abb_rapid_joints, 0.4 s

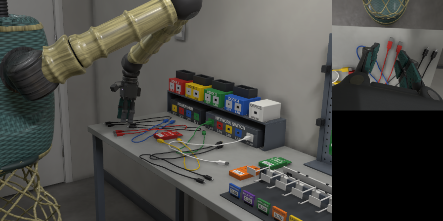R joints 120 25 53 125 -69 -55 -81, 516 2 883, -14 4 -99, 27 96 0, 50. Torso joints 601. Base. Camera -366 -1544 1413, 56 79 -27, 82 -58 0
MoveAbsJ [119.6,24.6,53.4,125.2,-68.7,-55.2,-81.4], vmax, fine, tool0;
g_MoveTo 50.0;
Set_torso [600.7];
Set_base [0.0,0.0,0.0];

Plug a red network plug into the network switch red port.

MoveAbsJ [118.4,23.9,52.4,124.6,-69.9,-54.1,-81.6], vmax, fine, tool0;
g_MoveTo 26.0;
Set_base [0.1,0.0,0.0];
